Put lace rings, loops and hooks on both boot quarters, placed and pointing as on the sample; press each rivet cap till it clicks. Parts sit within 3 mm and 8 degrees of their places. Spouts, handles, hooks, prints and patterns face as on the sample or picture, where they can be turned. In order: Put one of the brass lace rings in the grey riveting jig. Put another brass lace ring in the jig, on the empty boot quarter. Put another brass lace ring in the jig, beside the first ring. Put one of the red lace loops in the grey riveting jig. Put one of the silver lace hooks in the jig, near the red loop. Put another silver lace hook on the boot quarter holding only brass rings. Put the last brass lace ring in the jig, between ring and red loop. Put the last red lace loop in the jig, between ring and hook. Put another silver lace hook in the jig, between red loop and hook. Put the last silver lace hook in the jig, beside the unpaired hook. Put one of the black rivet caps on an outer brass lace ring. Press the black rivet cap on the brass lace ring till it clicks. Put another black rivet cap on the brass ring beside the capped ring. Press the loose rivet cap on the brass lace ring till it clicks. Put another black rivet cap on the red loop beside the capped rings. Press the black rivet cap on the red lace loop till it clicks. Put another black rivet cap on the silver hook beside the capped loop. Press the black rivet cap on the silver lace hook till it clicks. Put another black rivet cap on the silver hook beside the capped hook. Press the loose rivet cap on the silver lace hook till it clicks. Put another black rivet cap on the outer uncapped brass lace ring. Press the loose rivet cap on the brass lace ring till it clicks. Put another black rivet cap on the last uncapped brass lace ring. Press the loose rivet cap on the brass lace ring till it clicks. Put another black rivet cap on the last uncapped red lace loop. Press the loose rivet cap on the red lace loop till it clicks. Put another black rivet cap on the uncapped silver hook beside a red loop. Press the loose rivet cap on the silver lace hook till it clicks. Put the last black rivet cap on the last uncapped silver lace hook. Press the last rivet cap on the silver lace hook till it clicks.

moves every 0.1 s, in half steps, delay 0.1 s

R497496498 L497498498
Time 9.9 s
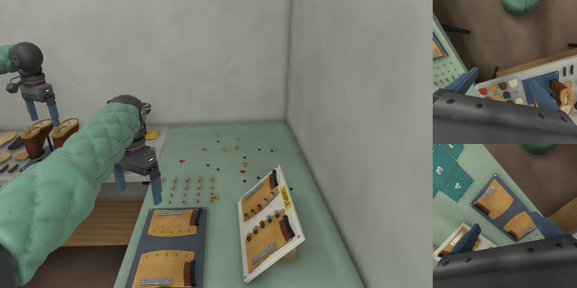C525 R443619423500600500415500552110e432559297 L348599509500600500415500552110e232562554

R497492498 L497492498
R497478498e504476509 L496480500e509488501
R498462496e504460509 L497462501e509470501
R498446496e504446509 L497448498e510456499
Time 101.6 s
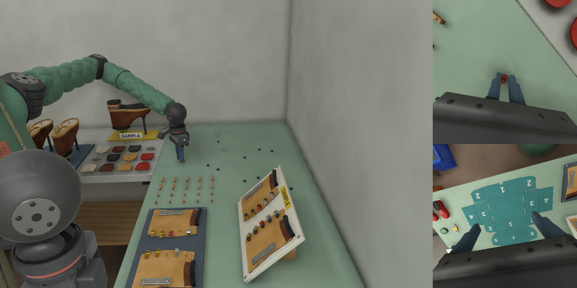C525 R452598313500600500500500600110e339539257 L448674575500600500452500587017e349581643

hold
L498498499
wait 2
L500498500500500500483
hold
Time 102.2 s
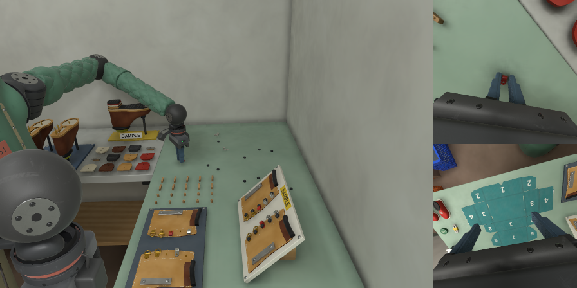C525 R452598313500600500500500600110e339539257 L448675575500600500452500587017e349582643

hold
hold
L497494501
L497482501
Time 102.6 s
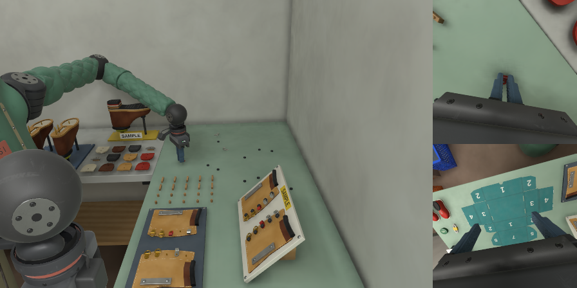C525 R452598313500600500500500600110e339539257 L449675575500600500452500587010e350582643

L498466496500502500500
L499452478500510500500
L500448455500520500500e524500499
L502454426500532500500e548504495
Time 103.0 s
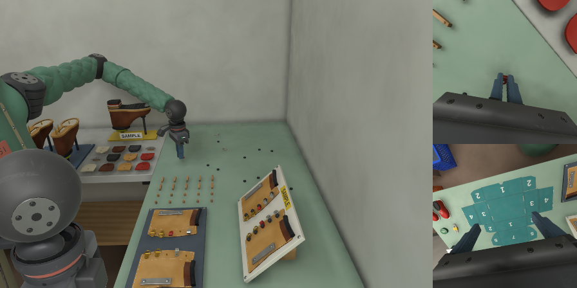C525 R452598313500600500500500600110e339539257 L448669573500600500454500589010e349581643

L504464401500542500500
L504480382502550501500
L505492368500556500500
L505498368500558500500
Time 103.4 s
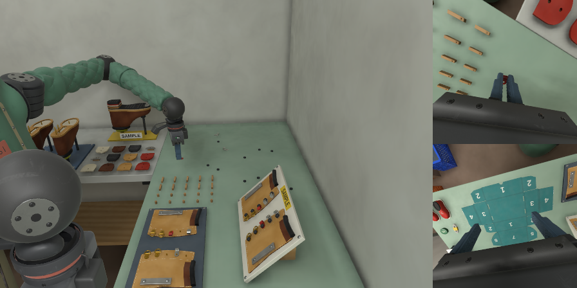C525 R452598313500600500500500600110e339539257 L449662553500600500482500598010e362583641

L504498363498560499500e625536456
L504498363500558500500e632530448
L504498366500558500500e634530438
L504498366500558500500e632534430
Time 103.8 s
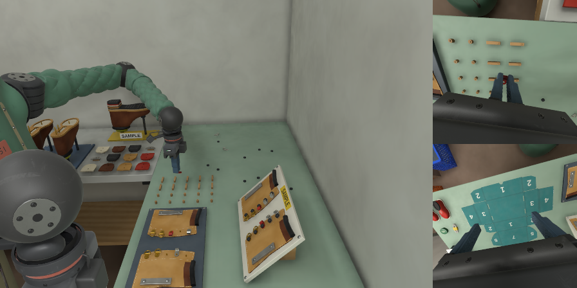C525 R452598313500600500500500600110e339539257 L450662526500600501523499597010e386590632

L505498368498556499500e626532421
L504498366498558499500e628526410
L504498366497560501500e625524399
L505498368499558502500e618522395
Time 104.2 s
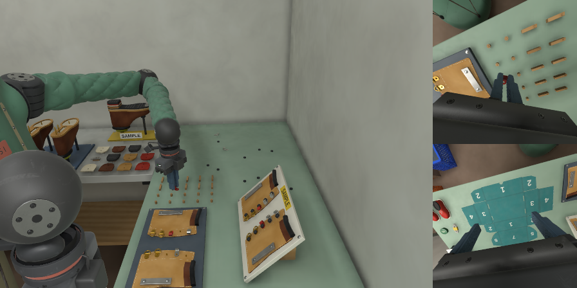C525 R452599313500600500500500600110e338539257 L451662497500600501561499579010e413596616

L505496368500556500500e613518389
L504496366498558499500e607514379
L504498370498558499500
L503498376498554499500
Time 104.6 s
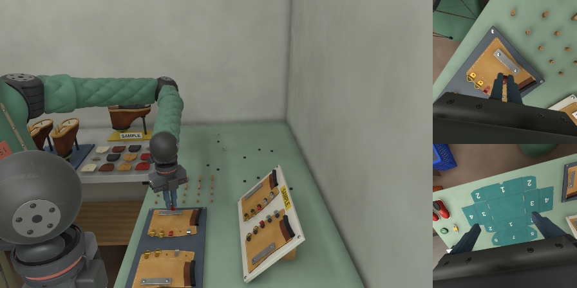C525 R452599313500600500500500600110e338539257 L453662469500600501588500547010e436600593

L502498381498552499500
L504496401498544499500
L502496414500538500500e549498408
L502496433500524500500e537496426
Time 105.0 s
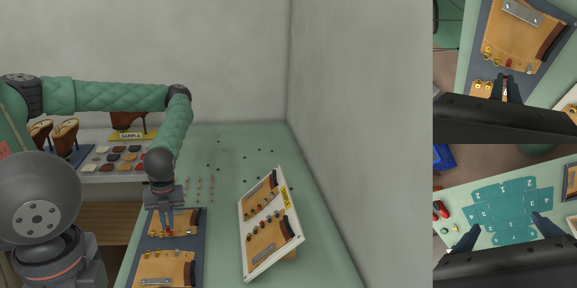C525 R452599313500600500500500600110e338539257 L453662444500600500599500511010e451601570

L502496449498510499500
L499502471
L498508492
L499510502500500500500
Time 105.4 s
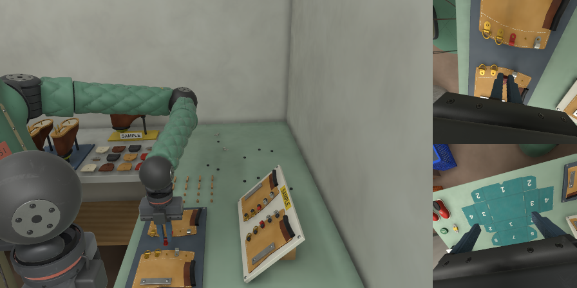C525 R452599313500600500500500600110e338539257 L454662432500600500600500500010e456601558

hold
L497500501
hold
hold
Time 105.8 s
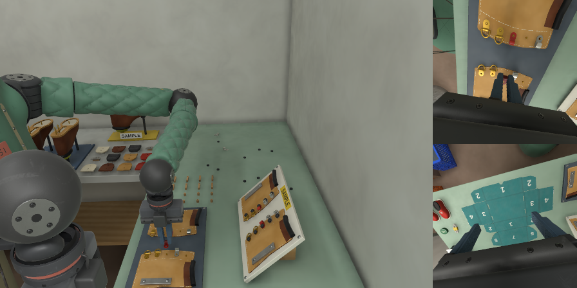C525 R452598313500600500500500600110e338539257 L454664432500600500600500500010e456602558

hold
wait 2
L498498503
hold
L498498503
